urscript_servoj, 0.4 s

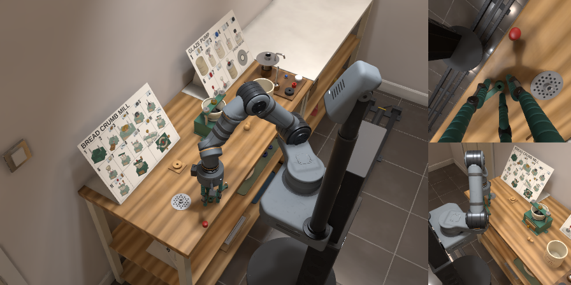R joints 48 -102 33 116 -10 36 57, 363 158 16, 0 0 -100, 19 98 0, 44. Torso joints 713. Base. Camera -157 994 1423, 35 -58 -74, -86 -52 0
servoj([0.8339, -1.7838, 0.5784, 2.0163, -0.1674, 0.6317, 0.9870])
rq_move(167)
set_torso([0.713])
set_base([0.000, 0.000, 0.0000])

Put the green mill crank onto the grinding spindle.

rq_move(230)
